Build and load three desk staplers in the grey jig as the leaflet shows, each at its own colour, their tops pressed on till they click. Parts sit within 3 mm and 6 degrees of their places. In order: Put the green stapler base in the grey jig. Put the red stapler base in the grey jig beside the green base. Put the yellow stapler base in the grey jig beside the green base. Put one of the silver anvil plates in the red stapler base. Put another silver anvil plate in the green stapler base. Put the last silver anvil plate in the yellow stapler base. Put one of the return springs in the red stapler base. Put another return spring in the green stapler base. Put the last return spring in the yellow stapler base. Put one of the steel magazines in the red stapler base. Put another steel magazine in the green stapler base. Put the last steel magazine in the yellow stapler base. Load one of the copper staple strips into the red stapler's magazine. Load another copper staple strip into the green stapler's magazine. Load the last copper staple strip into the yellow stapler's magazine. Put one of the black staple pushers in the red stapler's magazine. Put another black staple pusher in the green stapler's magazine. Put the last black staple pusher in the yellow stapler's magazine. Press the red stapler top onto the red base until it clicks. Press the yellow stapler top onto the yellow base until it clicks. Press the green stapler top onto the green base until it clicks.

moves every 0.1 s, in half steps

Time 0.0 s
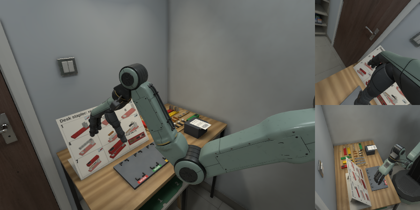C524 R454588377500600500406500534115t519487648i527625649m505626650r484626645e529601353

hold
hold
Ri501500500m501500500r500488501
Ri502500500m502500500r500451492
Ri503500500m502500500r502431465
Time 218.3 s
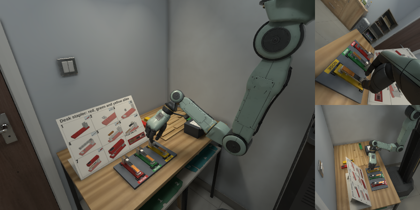C524 R495633431480597515424494435006t519538648i521575650m508552590r487549580e586609392

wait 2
Rt500498501i500503501
Rt500488502i500515502m499501513
Rt500470503i504532502m498516539
Rt500458500i507537500m498549554
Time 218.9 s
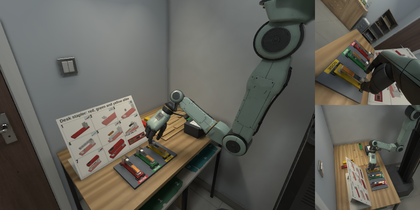C524 R495633431480597515424494435019t519530650i521585652m508552599r487549580e586609393

Rt500463496i508532496m501563542
Ri506518496m502549518
Rm502529502
hold
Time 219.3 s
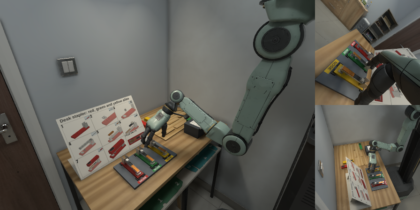C524 R495633431480597515424494435111t519489648i530620651m508617651r487549580e586609393

Rm500506499
hold
hold
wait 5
R502484517t500507501i501500499m500498500
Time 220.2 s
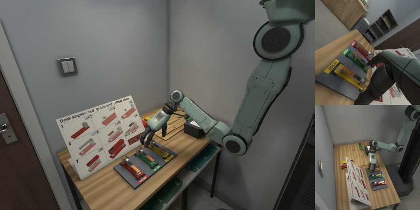C524 R495633431480597514424494435115t519487647i530621650m508626650r487549580e586609393

R504468537499500498500t500511501i501497499m500494500
R505462570495498496500t500512501i500494499m500491500
R509462597494494494500t500511500i500492499m500490500
R507466612494494492500t500510500i500492499m500490500
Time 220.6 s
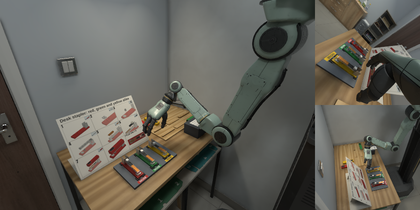C524 R497624448482598511426494433091t519503648i531612650m508615650r487549580e578606404

R505470615495494491500t500510500i500491500m500490500
R497472615494494489500t500510500i500490500m500490500
R489476612494494489500t500511500i500490500m500489500
R479482602495494491500t500511500i500489500m500489500
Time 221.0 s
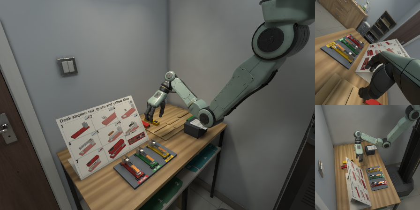C524 R496620470488599506428495430068t519514648i531601650m508603650r487549580e567596426

R473486589495494491500t500510500i500489500m500489500
R467488574495496491500i500494500m500490500
R463492558499498494500t500501500i500495500m500495500
R459496547500498496500t500501500i500496500m500496500
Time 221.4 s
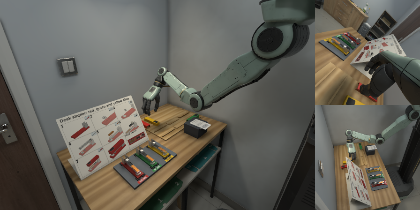C524 R489617488495600501431497428048t519523648i531590650m508590650r487549580e557582442

R457498543500496496500i500498500m500499500r500500499
R457500539498498496500t500499500r500499500
R457504530498498496500t500499500r500500501
R455506522t500504500i500498500m500498500r500500499
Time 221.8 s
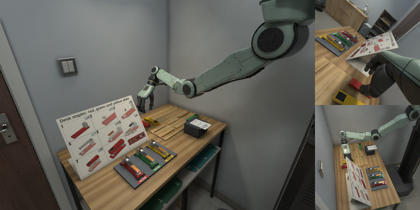C524 R479618496498600498433497426047t519523649i531589650m508589650r487548580e548567452

R459506517502498499500t500501500i500499500m500499500r500501500
R469512510t500502500i500499500
R480512504500500500500t500499500r500500501
hold
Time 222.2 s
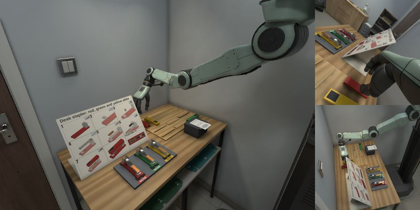C524 R473620498499600498433498426044t519525649i531587650m508588650r487549580e542556456

hold
hold
R500504500
R500516500e500516500
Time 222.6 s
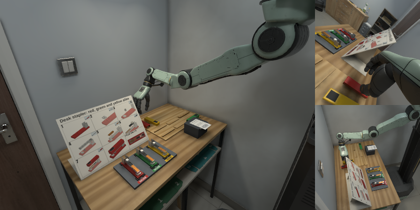C524 R474620498499600499433498426044t519524649i531587650m508588650r487549580e542556456

R500530500e500534500
R500544500e500544500
R500552500e500542500
R500550500e500540500
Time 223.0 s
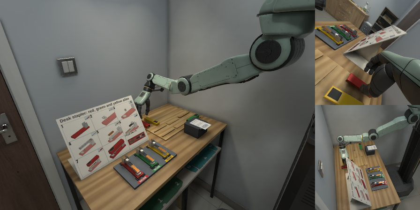C524 R474629498499600498433498426044t519524649i531587650m508588650r487549580e542564456

R500544500e500540500
R498538501e500540500
R500534500e500544500
R500526500e501544497
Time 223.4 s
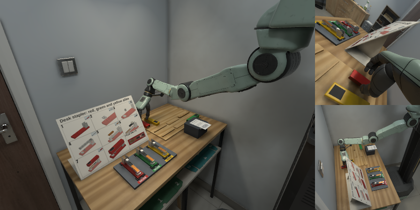C524 R474639498499600499433498426044t519524649i531587650m508588650r487549580e542573456

hold
hold
hold
hold
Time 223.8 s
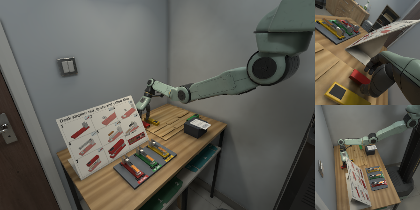C524 R474640498498600499433498426044t519524649i531587650m508588650r487549580e542576456

hold
R500514500
R500524500502502499500
R500526500
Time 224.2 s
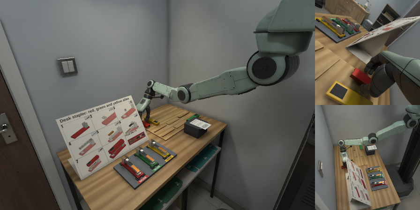C524 R473643498499600499432499426044t519524649i531587650m508588650r487549580e542576456

R500522500500500500500
R500514500
R498508501
hold
